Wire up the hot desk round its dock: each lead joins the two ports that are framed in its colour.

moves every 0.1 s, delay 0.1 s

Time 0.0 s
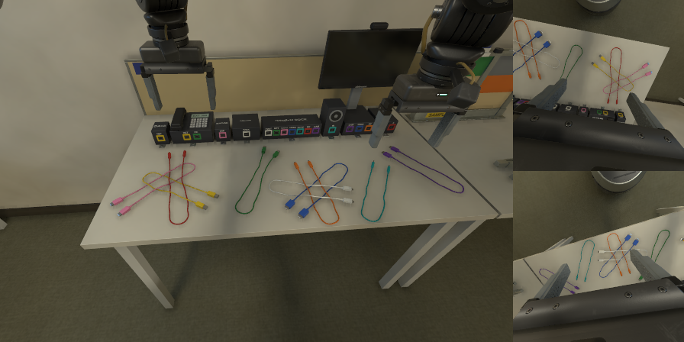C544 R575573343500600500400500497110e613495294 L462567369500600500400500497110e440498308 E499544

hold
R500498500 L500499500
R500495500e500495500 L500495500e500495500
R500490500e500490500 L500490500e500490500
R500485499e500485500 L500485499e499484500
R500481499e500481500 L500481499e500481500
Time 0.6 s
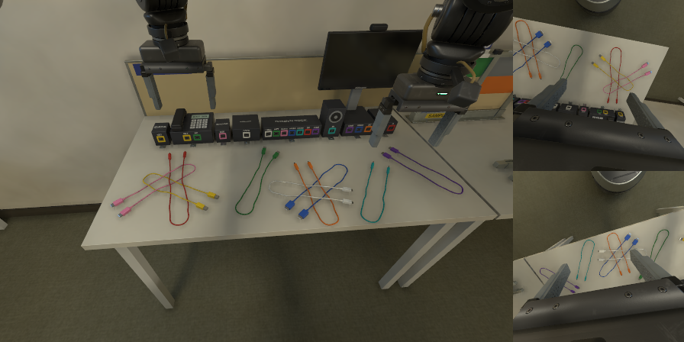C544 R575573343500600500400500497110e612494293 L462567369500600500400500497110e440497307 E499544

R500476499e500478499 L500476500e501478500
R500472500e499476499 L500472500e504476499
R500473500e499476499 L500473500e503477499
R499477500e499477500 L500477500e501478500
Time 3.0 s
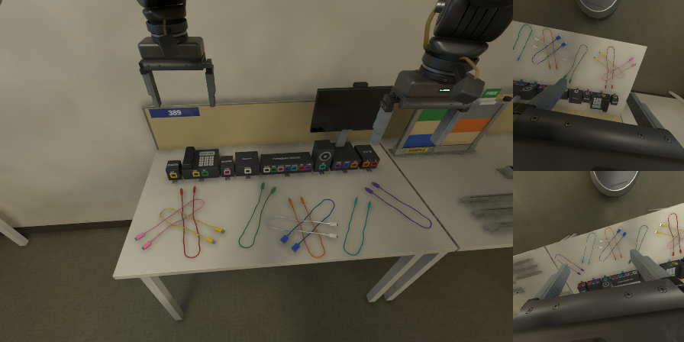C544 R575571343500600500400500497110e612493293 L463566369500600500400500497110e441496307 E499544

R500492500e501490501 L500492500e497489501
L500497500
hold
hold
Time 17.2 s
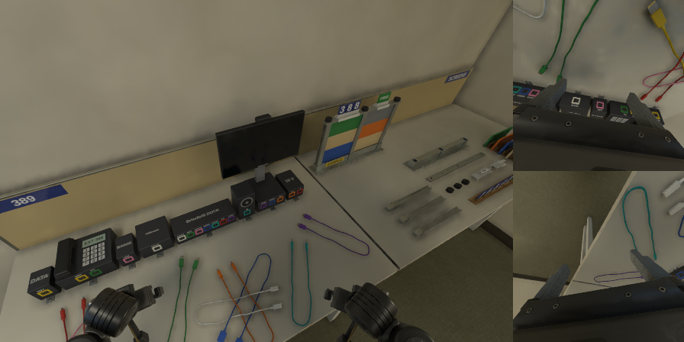C544 R566681303514594531408500540110e609640230 L418686306481591538411500455110e399640216 E499544

B530500500
B519500500
B508500501
B503500509
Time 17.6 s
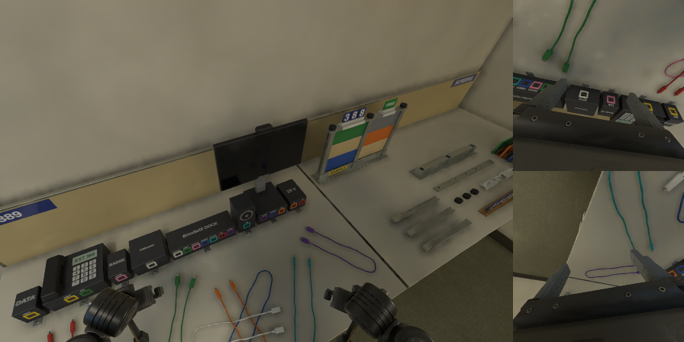C544 R566681302514594531408500540110e609640227 L418687306481591537411500455110e399639213 E499544

B505500524
L499500499 B509500541
R499501503 L498501502 B513501554
L498501502 B515501563
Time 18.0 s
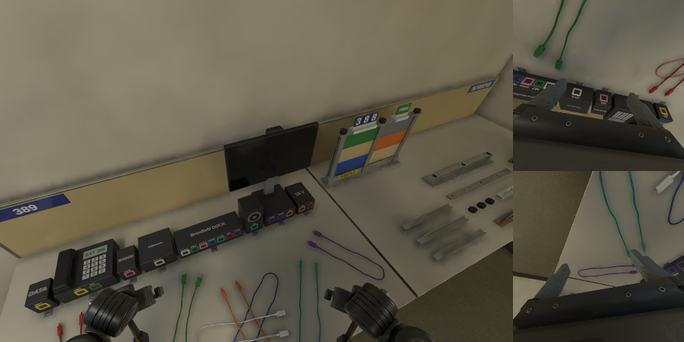C544 R566681303514594532408500540110e609640232 L418686306481591538411500455110e399640212 E499544

B517501568
L500500498 B517501571
B516501569
L500500500 B514501561
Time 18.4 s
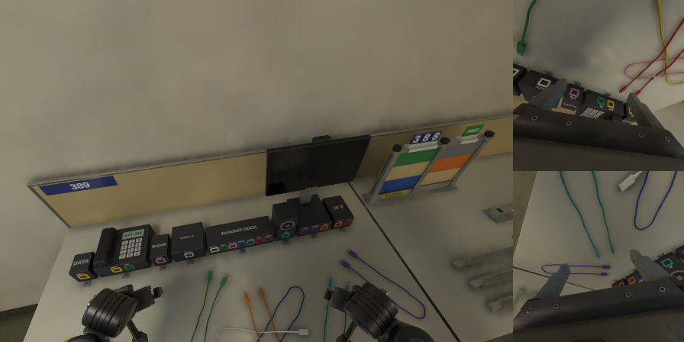C544 R566681303514594532408500540110e609640231 L418686306481591538411500455110e400640211 E499544

B512501550
B509500536
L501499500 B505500520
hold
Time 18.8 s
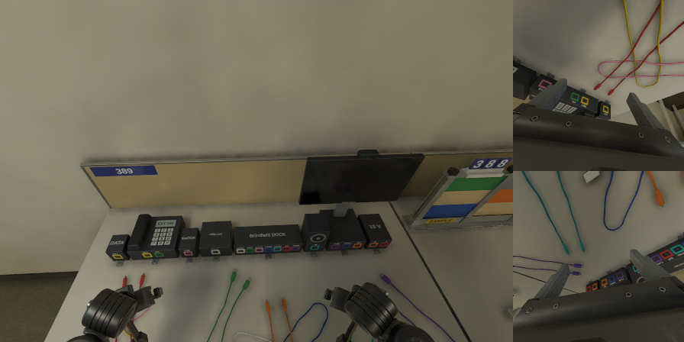C544 R566681303514594531408500540110e610640228 L418686306481591538410500455110e400640212 E499544

R501500498 L501499500
R501500499
hold
hold
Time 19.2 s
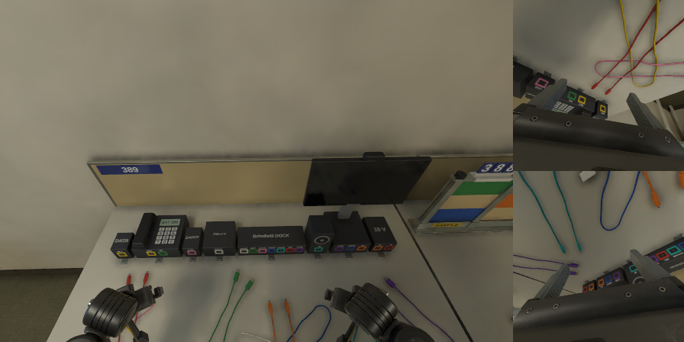C544 R566681303514594532408500540110e609640228 L418686306481591538411500455110e399640214 E499544

hold
hold
hold
E500507
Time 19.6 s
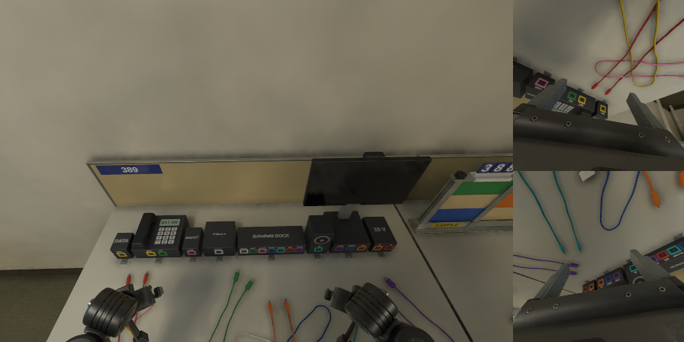C544 R566681303514594532408500540110e610640228 L418686306481591538411500455110e399640214 E499544

E502526
E504551
E505564
E504556
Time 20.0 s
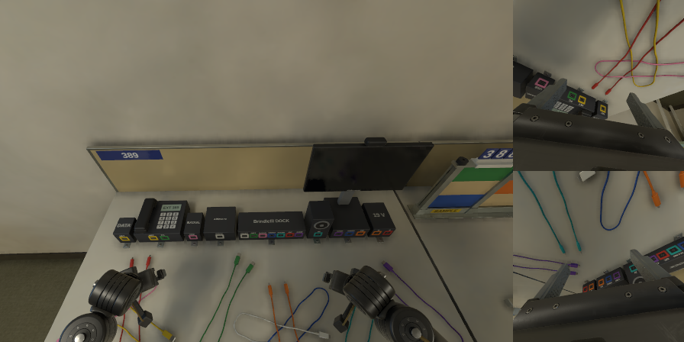C551 R567679304514594531409500541110e610637228 L419684308482591538410500456110e399637216 E499551

hold
hold
hold
hold
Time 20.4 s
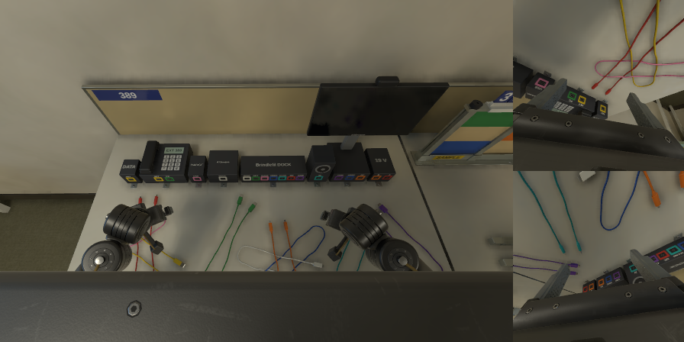C560 R567676305514594531409500542110e609634229 L420681311482591538410500457110e399634219 E500560

hold
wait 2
R507508502499501501460 L491502493498502500460
R516518504497502502460 L481504484496503501460
R526527505494504503460 L471507471490505505460
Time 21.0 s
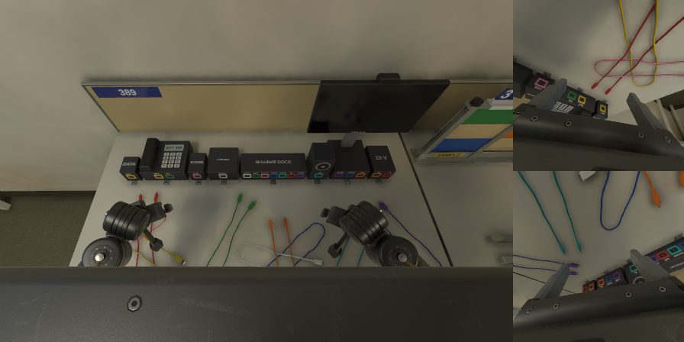C560 R570678306514594530409500542102e605636225 L418681309483592537409499459110e412637212 E500560

R533533506492506504460 L462507467485507509460
R533536506492506504460 L457509466482510507460
R529534506493505503460 L455510467482514503460
R524527505495504502471 L459510465483516498468
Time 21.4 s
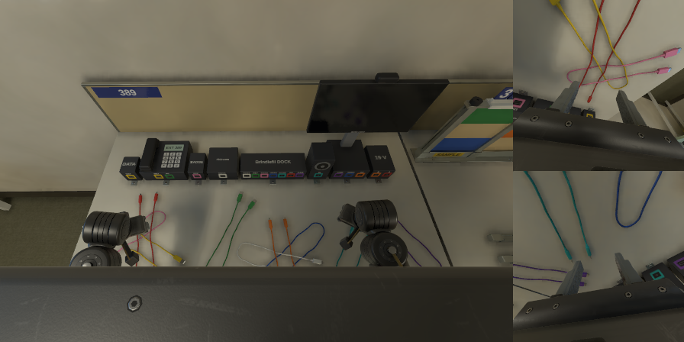C560 R582691308510598519413499549044e577642222 L403685297479596520405484472054e430640210 E500560

R519518503497502501500 L463508465485517496500
R511510501 L462508464488517493500
L458509463492517491500
L459510464494516490500
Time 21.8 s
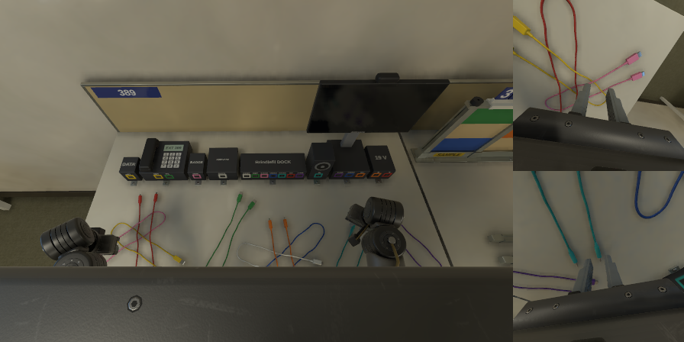C560 R587698310508599515414500551023e571643225 L385688282490599506401490499029e447643228 E500560

L461509466495513492500
L469506473497509496500
L478504481498505499500
L488501490
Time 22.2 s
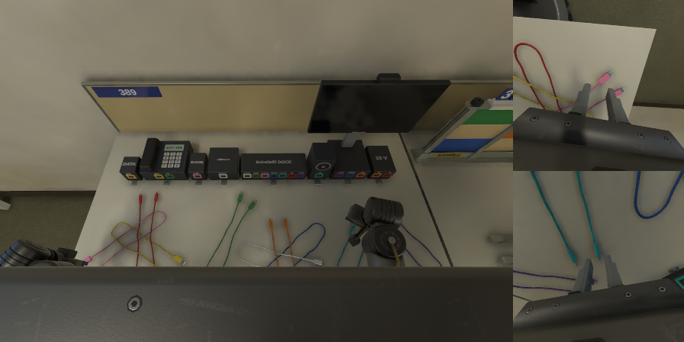C560 R588698309509599515414500551023e573643224 L373692269501600502401500516029e443644237 E500560

hold
R500500500
hold
R501501500
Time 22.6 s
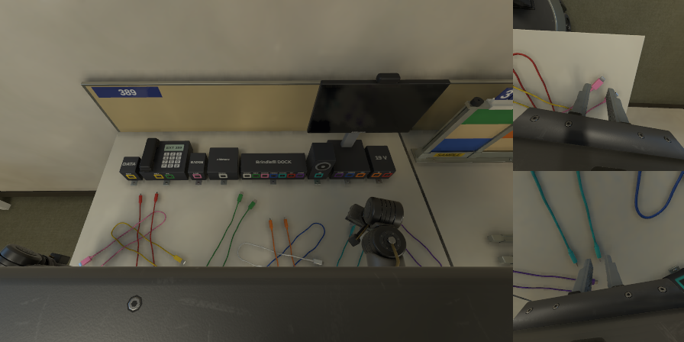C560 R588698309509599515414500551023e573643224 L370692267500600501401500517029e442644237 E500560

R501509500 L500500500
R500518500
R500522500
R500520500
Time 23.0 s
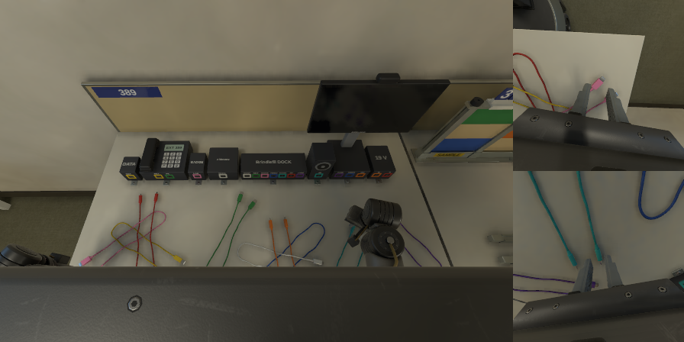C560 R588703309509599515414500551023e571643225 L370692267500600501401500517029e442644237 E500560

R500513500500501500500
R500505500
R501501500500500500500
hold
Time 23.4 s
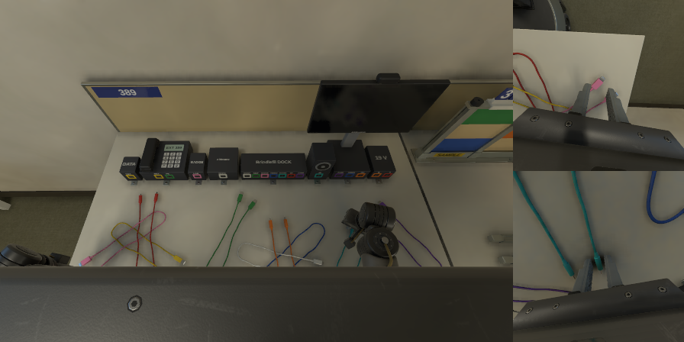C560 R588707310509599515414500552023e571643225 L370692267500600501401500517029e442644237 E500560

R500500500500500500478
hold
hold
hold
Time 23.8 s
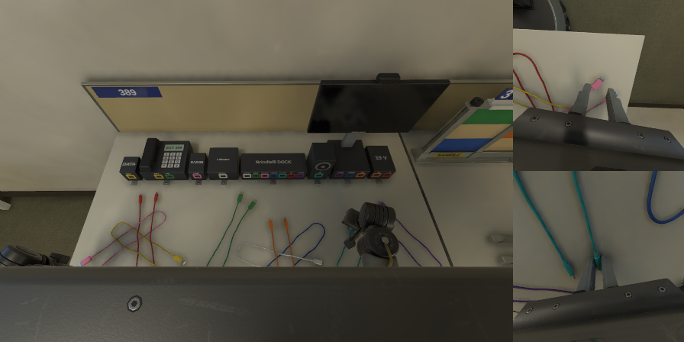C560 R588708310509599514414500552009e571643225 L370692267500600501401500517029e442644237 E500560

hold
hold
R500486500
R499471501500499500500
R492460504500496500500
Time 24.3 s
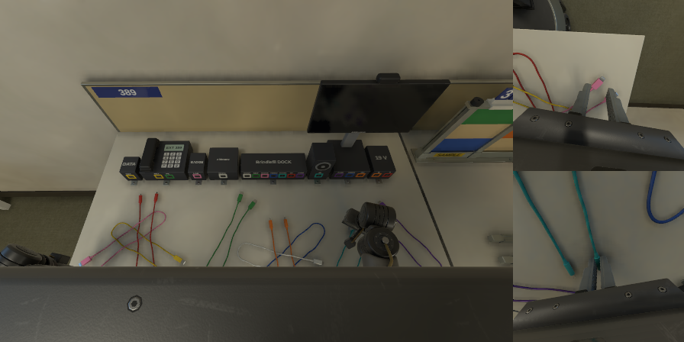C560 R588704310509599515414500551008e572643225 L370692267500600500401500517029e442644237 E500560

R481461508500493500500
R467471516499490500500
R455486523499488500500
R449495527500486501500
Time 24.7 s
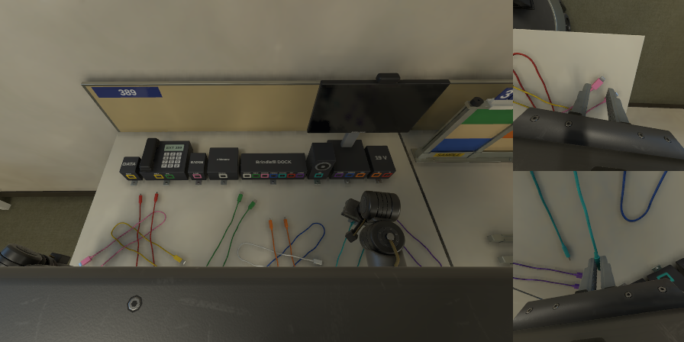C560 R578690314508599515409501542008e578643231 L370692267500600501401500517029e442644237 E500560

R447499527500485501500
R446500528500484501500
R447500528500484500500
R447501528500485501500
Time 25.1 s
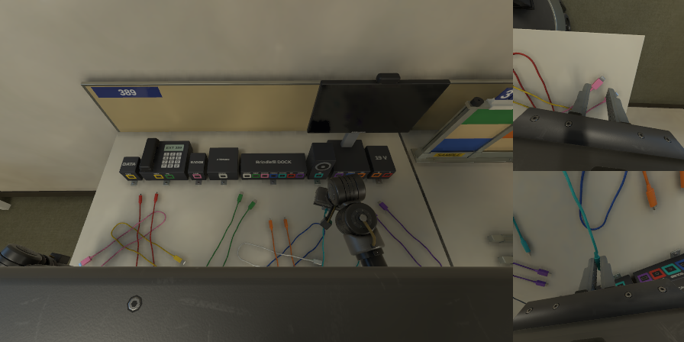C560 R556690325504599516402501521008e575644244 L370692267500600501401500517029e442644237 E500560

R448501528500486501500
R450503529500488501500
R456507530500491500500
R469514530501494500500
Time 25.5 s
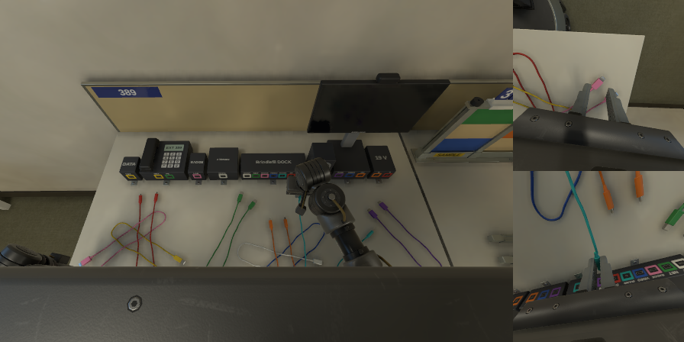C560 R535691337501599516400500502008e565642259 L370692267500600501401500517029e442644237 E500560

R481519529 L500500500
R490521523500499501500
R496518516
R498511508
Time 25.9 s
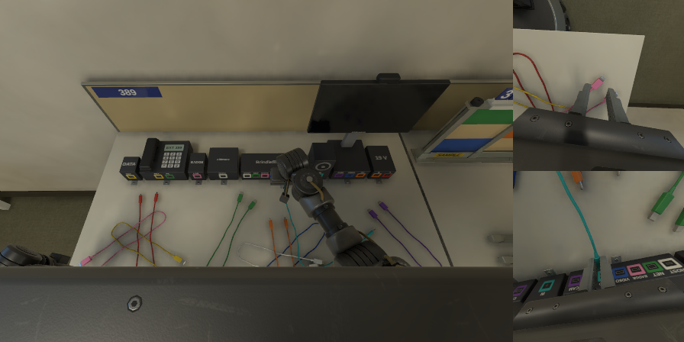C560 R527699348500599516400500498008e560638269 L370692267500600500401500517029e442644237 E500560

hold
hold
hold
hold
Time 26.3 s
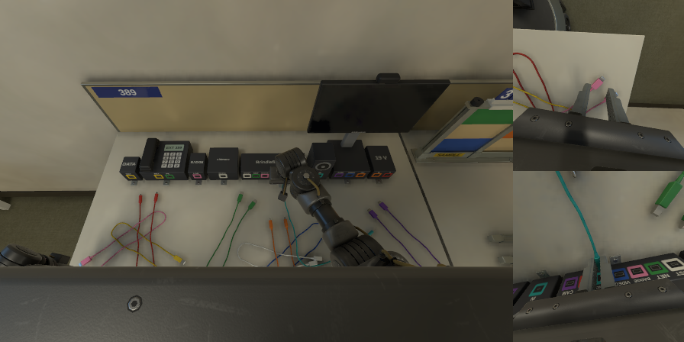C560 R527700349500599516400500498008e559638270 L370692267500600501401500517029e442644237 E500560

R501500500
R501500501
R501500503
R501500505499500500500
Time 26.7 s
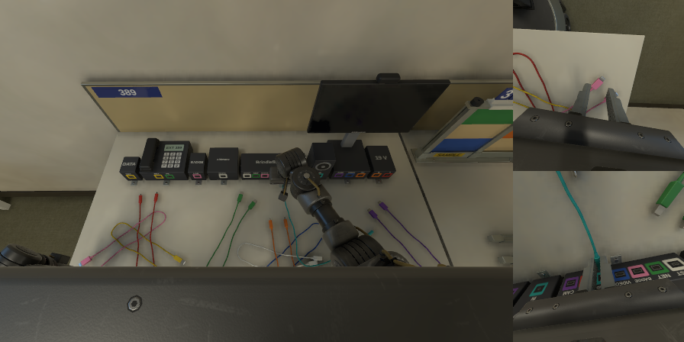C560 R527700350500599516400500498008e559638270 L370692267500600501401500517029e442644237 E500560

R500500505
R500500506
R500499509
R500499512
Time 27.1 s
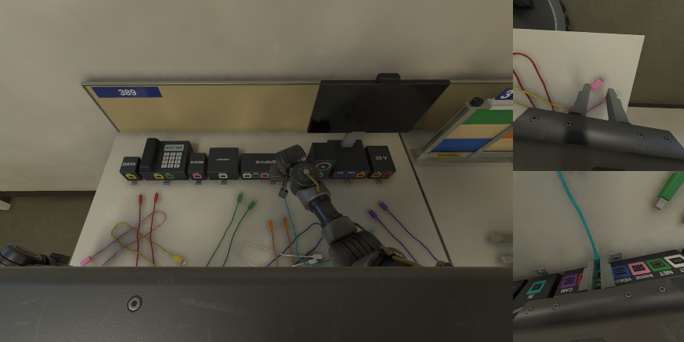C560 R527700352500599515400500498008e558637273 L370692267500600501401500517029e442644237 E500560

R500500516
R501500516 L500500501499500500500
R501500516
R501500515
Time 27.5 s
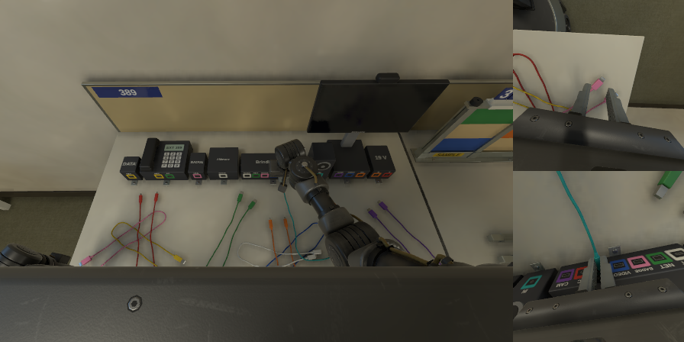C560 R527700356500599513400500498009e556635278 L370692268500600500401500517029e441644238 E500560

hold
R501500512
R501500507
R501500503
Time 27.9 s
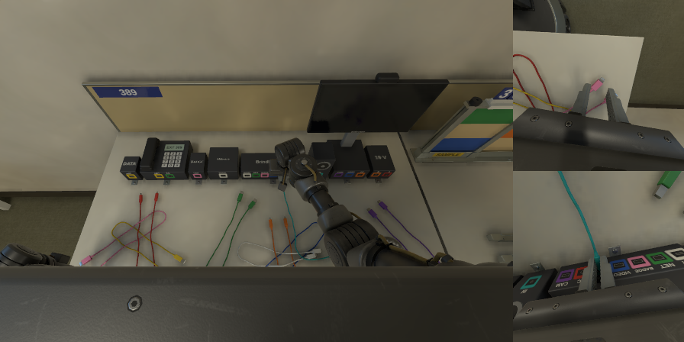C560 R527700356500599513400500498008e556635278 L370692268500600500401500517029e441644237 E500560

R501500499
R501500497
hold
hold
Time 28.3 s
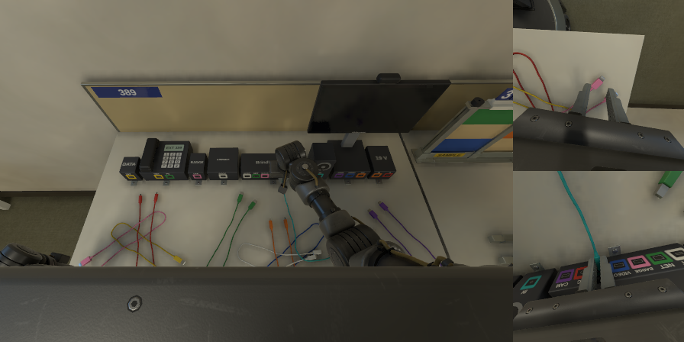C560 R527700355500599516400500498008e557636275 L370692267500600500401500517029e441644236 E500560

R501499498500500500510
R501499498500500500509
hold
hold
R500499499500500500505
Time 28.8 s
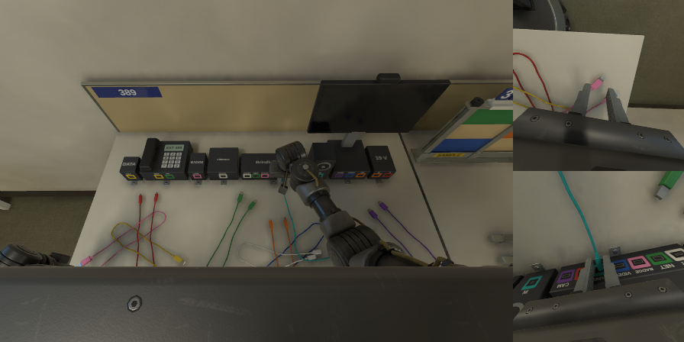C560 R527700355500599516400500498017e558636275 L370692267500600500401500517029e441644237 E500560

R502490496500501500500
R506477491500502500500
R519475477500507500500
R535481463500512500500
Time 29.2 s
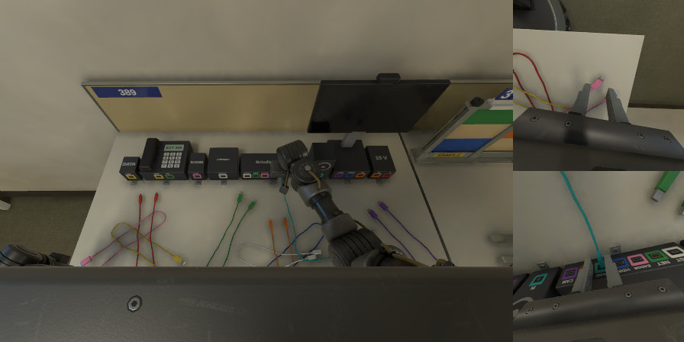C560 R529694352500599516400500500022e561638269 L370692267500600500401500517029e441644236 E500560

R548490457500517500500
R556495459500521500500
R559499463499523500500
R560500464499525499500
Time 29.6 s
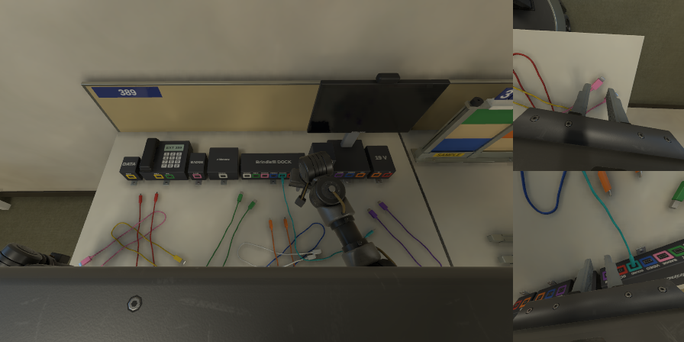C560 R549690336504599516403499526022e573643251 L370692267500600500401500517029e441644237 E500560

R559501465500526499500
R560501465500526499500
R560501465500525500500
R559501466500523500500
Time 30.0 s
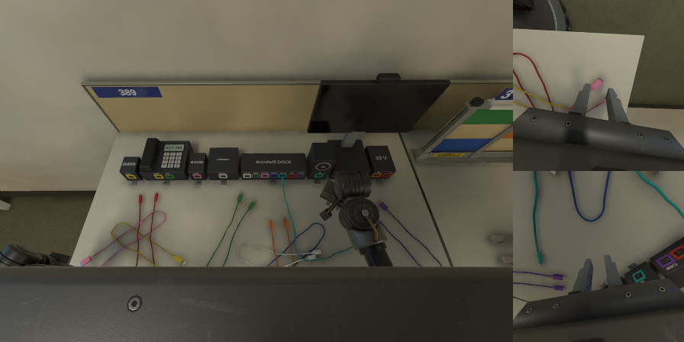C560 R574690321509599513419500559022e582643236 L370692267500600500401500517029e441644237 E500560

R556507467499520499500
R551515471499516499500
R540518478500511499500
R527517484500507499500
